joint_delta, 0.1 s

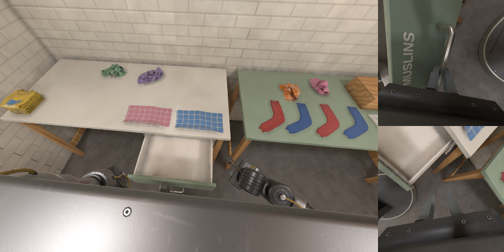R joints 2 38 -54 129 -7 -85 10, 331 -198 901, 42 0 -91, 78 -51 36, 30. L joints 24 11 -148 72 63 -69 -1, 239 144 687, 65 -2 -76, -76 0 -65, 12. Torso joints 915. Base. Head 6 57. Camera 121 6 1597, 54 5 -84, 10 -99 0

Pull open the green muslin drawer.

R506503492501494498513500 L489500494501521493480488 B500500500 E500500
